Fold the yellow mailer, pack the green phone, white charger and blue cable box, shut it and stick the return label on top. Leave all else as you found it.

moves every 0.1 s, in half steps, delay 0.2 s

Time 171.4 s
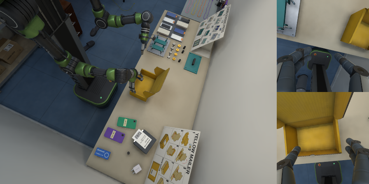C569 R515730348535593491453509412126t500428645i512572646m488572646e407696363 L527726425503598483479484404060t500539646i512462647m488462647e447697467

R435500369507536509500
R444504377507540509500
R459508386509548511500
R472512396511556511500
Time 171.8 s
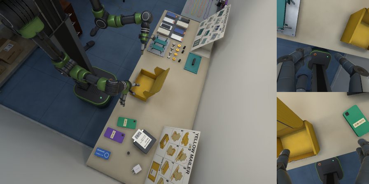C569 R504730328530595489439510422126t500408634i512591636m488590636e402697361 L527726425503598483479484404060t500539646i512462647m488462647e447697467

R485516406512564514500
R492518410514568514500
R498520415514570516500
R500520417514570516500
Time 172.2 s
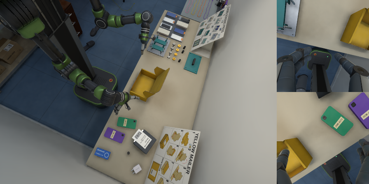C569 R498732309520597488417510445126t500407634i512592635m488592635e404696356 L527726425503598483479484404060t500539646i512462647m488462647e447697467

R500520417514572516500
R500518417512570514500
R500516430511560511500
R500512448507544509500
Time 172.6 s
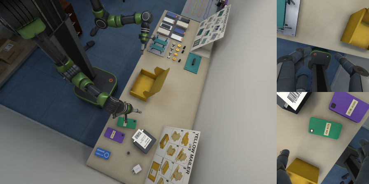C569 R498737292504600493400504491126t500407634i512592635m488592635e411693350 L527726425503598483479484404060t500539646i512462647m488462647e447697467

R500506470504526504500
R497502488502512502500
hold
hold
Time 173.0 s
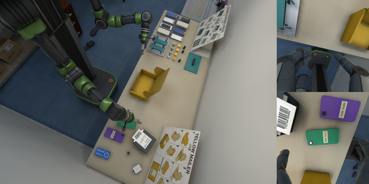C569 R498739283498600498401499516126t500407634i512592635m488592635e416691344 L527726425503598483479484404060t500539646i512462647m488462647e447697467

hold
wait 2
R498510502
R496524500
R494546497
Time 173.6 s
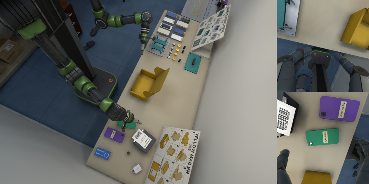C569 R498739283498600498401498517126t500407634i512592635m488592635e416690344 L527726425503598483479484404060t500539646i512462647m488462647e447697467

R495562495
R494574497
R496576500
R498566500
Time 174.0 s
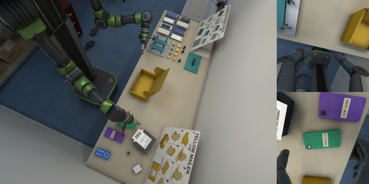C569 R497747283498600498401498517126t500407634i512592635m488592635e416690344 L527726425503598483479484404060t500539646i512462647m488462647e447697467

R498554502
R498538502
R498526502
R498512502
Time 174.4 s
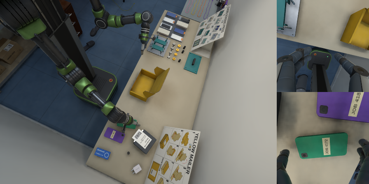C569 R497758282498600498401498517126t500407634i512592635m488592635e417690343 L527726425503598483479484404060t500539646i512462647m488462647e447697467

hold
hold
hold
hold
hold
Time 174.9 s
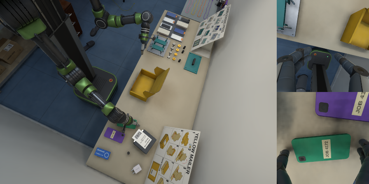C569 R497761282498600498401498517126t500407634i512592635m488592635e417690343 L527726425503598483479484404060t500539646i512462647m488462647e447697467

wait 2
Rt500509507i500492506m500491507
Rt500512509i500488508m500487509
Rt500513509i500487509m500487509
Rt500514507i500488508m500485507
R498498502t500509503i500489505m500487504
Rt500503501i500494502m500498500
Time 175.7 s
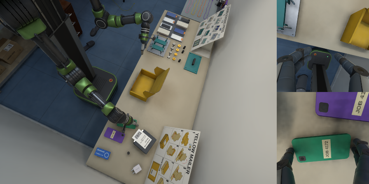C569 R497761282498600498401498517126t500417642i512581642m488580643e417690343 L527726425503598483479484404060t500539646i512462647m488462647e447697467

Rt500508504i500497501m500495502
Rt500516507i500493502m500491504
Rt500522508i500489504m500486506
Rt500520507
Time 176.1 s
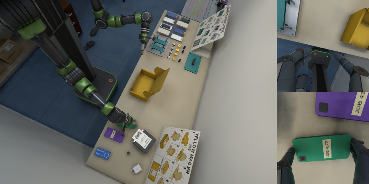C569 R497761282498600498401498517126t500419642i512577644m488577644e417690343 L527726425503598483479484404060t500539646i512462647m488462647e447697467

Ri500488504m500485505
Rt500518506
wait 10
R496496502
R496488502
R498470502
R500448500
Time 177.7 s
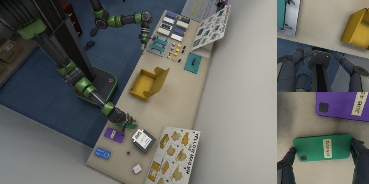C569 R497761282498600498401499517126t500421643i512577644m488577645e417690343 L527726425503598483479484404060t500539646i512462647m488462647e447697467

R500428500
R498414500
R498416502t500517506i500487505
R500428502
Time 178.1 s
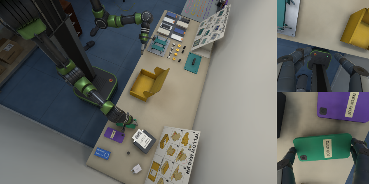C569 R497754282498600498401498517126t500422643i512577644m488577645e416691344 L527726425503598483479484404060t500539646i512462647m488462647e447697467

R500452502
R500474500
hold
hold
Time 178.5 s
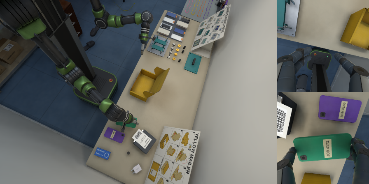C569 R497741282498600498401498517126t500422643i512577645m488577645e416691344 L527726425503598483479484404060t500539646i512462647m488462647e447697467

hold
R500492514500488500500
R503486529500476500500
R506476549500456500500
R510472566500444500500
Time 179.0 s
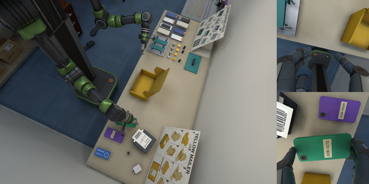C569 R497741282498600498401498517126t500422643i512577645m488577645e416691344 L527726425503598483479484404060t500539646i512462647m488462647e447697467

R511466574500434500500
R511466578500430500500
R513466580502430500500
R512470584502432500500
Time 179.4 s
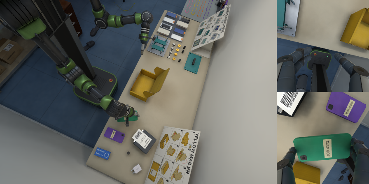C569 R499737292498600497401498486126t500422643i512577645m488577645e416691346 L527726425503598483479484404060t500539646i512462647m488462647e447697467

R515474592502436500500
R518478603502442500500
R522484617502448500500
R527490628502454500500
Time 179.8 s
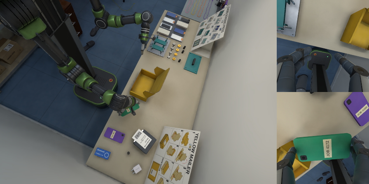C569 R501732304500600497413498451126t500422643i512577645m488577645e417691348 L527726425503598483479484404060t500539646i512462647m488462647e447697467

R532496635502460500500
R540500636502464500500
R549504633502468500500
R557508628500470498500
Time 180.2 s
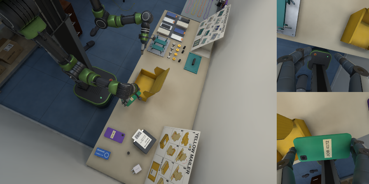C569 R506730328500600497434498425126t500422643i512577645m488577645e418692353 L527726425503598483479484404060t500539646i512462647m488462647e447697467

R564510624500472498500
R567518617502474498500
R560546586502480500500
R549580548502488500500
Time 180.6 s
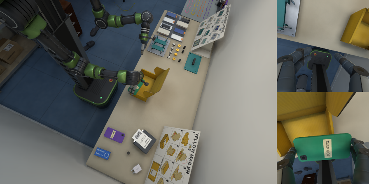C569 R516731350501600497449498414126t500422643i512577645m488577645e424691359 L527726425503598483479484404060t500539646i512462647m488462647e447697467

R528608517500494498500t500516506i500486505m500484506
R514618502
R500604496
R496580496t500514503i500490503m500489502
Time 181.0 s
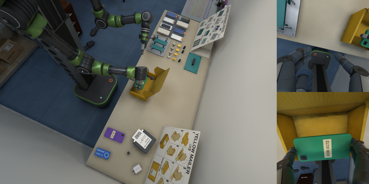C569 R525743362501600497458498409126t500422644i512577645m488577645e432687361 L527726425503598483479484404060t500539646i512462647m488462647e447697467

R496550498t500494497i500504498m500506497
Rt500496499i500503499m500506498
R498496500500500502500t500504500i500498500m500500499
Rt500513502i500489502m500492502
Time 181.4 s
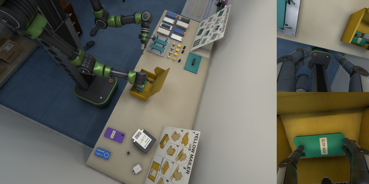C569 R526756362502600499458500409106t500438649i512562650m488561650e434686361 L527726425503598483479484404060t500539646i512462647m488462647e447697467

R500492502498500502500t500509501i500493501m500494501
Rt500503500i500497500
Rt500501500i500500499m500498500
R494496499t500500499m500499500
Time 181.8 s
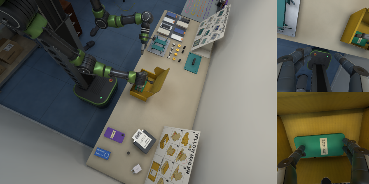C569 R527756362502600499459500409101t500442649i512560650m488561649e434686360 L527726425503598483479484404060t500539646i512462647m488462647e447697467

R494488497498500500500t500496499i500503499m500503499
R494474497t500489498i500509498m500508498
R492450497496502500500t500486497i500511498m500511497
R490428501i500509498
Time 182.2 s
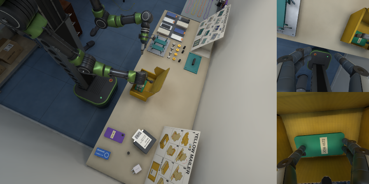C569 R526756362502600498458499409098t500444649i512558649m488559650e433686361 L527726425503598483479484404060t500539646i512462647m488462647e447697467

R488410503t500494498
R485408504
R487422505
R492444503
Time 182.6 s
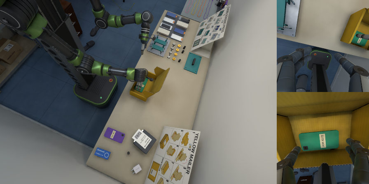C569 R525745362502600497458498409122t500430646i512569647m488569647e430688361 L527726425503598483479484404060t500539646i512462647m488462647e447697467

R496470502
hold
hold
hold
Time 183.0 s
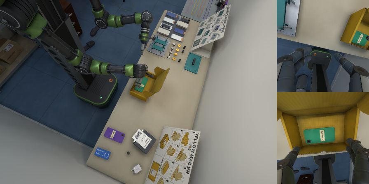C569 R524735362503600496458498409123t500429645i512570647m488570647e430688362 L527726425503598483479484404060t500539646i512462647m488462647e447697467

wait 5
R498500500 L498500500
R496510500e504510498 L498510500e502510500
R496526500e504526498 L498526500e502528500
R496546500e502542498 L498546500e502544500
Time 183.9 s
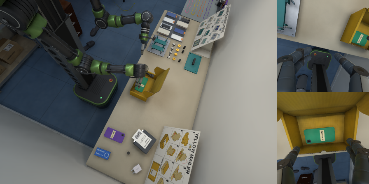C569 R524734362502600497458498409123t500429645i512570647m488570647e430688362 L527726425503598483479484404060t500539646i512462647m488462647e447697467

R498560500e502550498 L498560500e500552500
R498560500e502550498 L498560500e500552500
R498556500e504550498 L496556500e500552500
R498550500e504550498 L496550500e502552500
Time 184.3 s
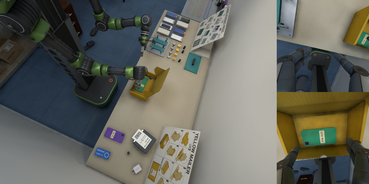C569 R523742362502600497458498409123t500429645i512570647m488570647e430694362 L527735425503598483479484404060t500539646i512462647m488462647e447703467

R498548500e504550498 L496548500e502552500
R498540500e504550498 L498540500e506550499
R498526500e504538498 L498526500e506540499
hold
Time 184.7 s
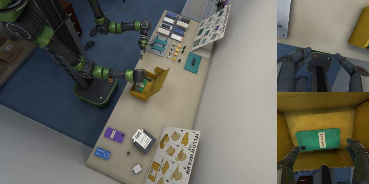C569 R523751362502600497458498409123t500429645i512570647m488570647e430703362 L527744425503598483479484404060t500539646i512462647m488462647e446712467

hold
hold
hold
hold
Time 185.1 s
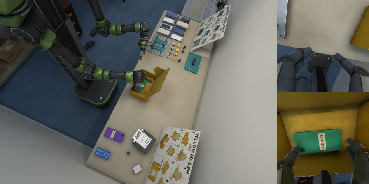C569 R524754362502600497458498409123t500429645i512570647m488570647e430708362 L527746425503598483479484404060t500539646i512462647m488462647e447717467

R500474500t500498500i500502500m500502500 L502488498502490500500
R500444498502500500500 L504472496506478503500
R500404498t500498500m500502500 L509450491511462505500
R493386489502502500500 L513434489515448508500
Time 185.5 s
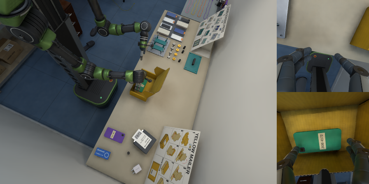C569 R524752362502600497458498409126t500428645i512571647m488571647e430708362 L528745425504599483482484403060t500539646i512462647m488462647e447717467

R475400459502512500500 L516422486517440508500
R451432424502526502500 L518420486517438508500
R430464393502536502500 L514432488513448506500
R422478380500540502500 L509448489511460505500
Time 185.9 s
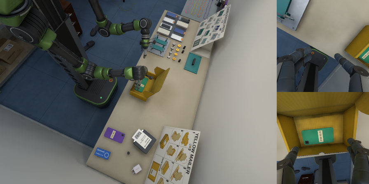C569 R523736360503600498456499410126t500427645i512572647m488572647e433707360 L530736424503600492508492401060t500539646i512462647m488462647e450716465

R422486374500542500500 L503470494
R424492374500542500500 L500486498504490500500
R429498371500542500500
R431504371500542502500
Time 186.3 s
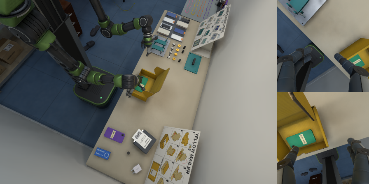C569 R509731338502600498434500425126t500427645i512572647m488572647e424710355 L532726422500600500534500406060t500539646i512462647m488462647e455715462

R435506369500542502500
R435510367500542502500
R435510367500544500500
R433510367500544500500
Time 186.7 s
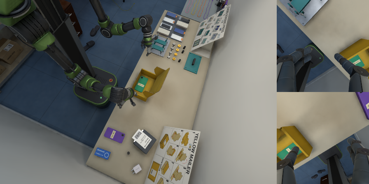C569 R498731315501600499418500443126t500427645i512572647m488572647e418712350 L532726422500600500535500406060t500539646i512462647m488462647e455715462

R433508367498542500500
R435508367498542500500
R435508367500542502500
R435508367500542500500
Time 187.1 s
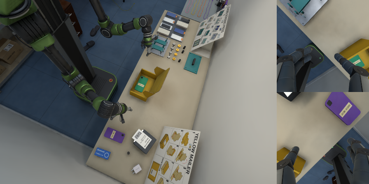C569 R486733292501600499406500467126t500427645i512572647m488572647e414711344 L532726422500600500535500406060t500539646i512462647m488462647e455715462

R435508367500542500500
R435508369498542500500
R435508369498542502500
R435508369498542502500
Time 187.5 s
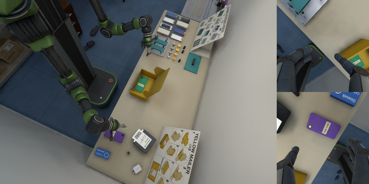C569 R476735268500600500400500491126t500427645i512572647m488572647e412709335 L532726422500600500534500406060t500539646i512462647m488462647e455715462

R435508369500542500500
R437508372500542500500
R446504393498536500500
R459504419498528500500
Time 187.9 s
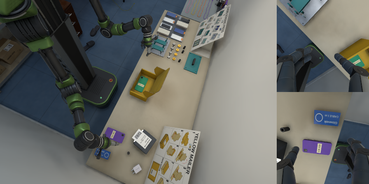C569 R464737245500600501401500517126t500427645i512572647m488572647e410704325 L532726422500600500534500406060t500539646i512462647m488462647e455715462

R475500455
hold
hold
hold
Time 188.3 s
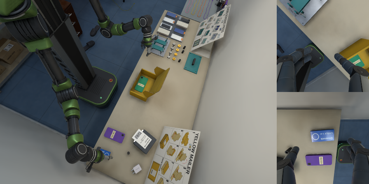C569 R458738231500600501405500532126t500427645i512572647m488572647e409699316 L532726422501600500534500406060t500539646i512462647m488462647e455715462

hold
hold
hold
R502498504 L500498504
hold
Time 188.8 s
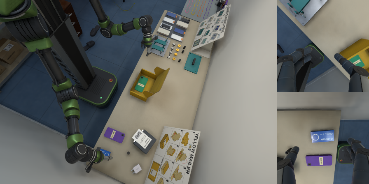C569 R458738231500600500405500532126t500427645i512572647m488572647e409699316 L532726422500600500534500406060t500539646i512462647m488462647e455715462

hold
R500496504
hold
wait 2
R498510502496502502500
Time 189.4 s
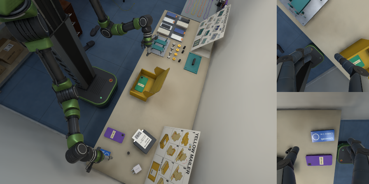C569 R458738232500600500405500532126t500427645i512572647m488572647e409699316 L532726422500600500534500406060t500539646i512462647m488462647e455715462

R498526500489502505500
R496548498481504506500
R496564496477504507500
R496572496481504506500
R498572500
